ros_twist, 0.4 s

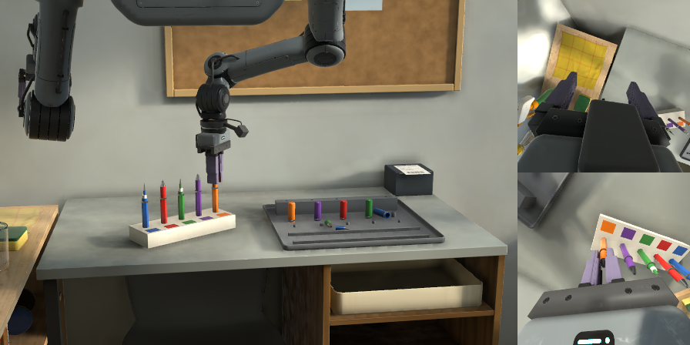R 400 -58 129, 0 0 -100, -86 52 0, 13. L 466 368 326, 40 19 -90, 17 -98 -12, 94. Base. Camera -1459 81 579, 96 -13 -23, -14 -99 0

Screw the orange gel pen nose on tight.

right_twist: {linear: {x: 0.000, y: 0.001, z: 0.002}, angular: {x: 0.00, y: 0.01, z: -1.92}}
right_gripper: {position: 0.009}
left_twist: {linear: {x: 0.000, y: 0.000, z: 0.000}, angular: {x: 0.00, y: 0.00, z: 0.00}}
left_gripper: {position: 0.094}
cmd_vel: {linear: {x: 0.000, y: 0.000}, angular: {z: 0.000}}
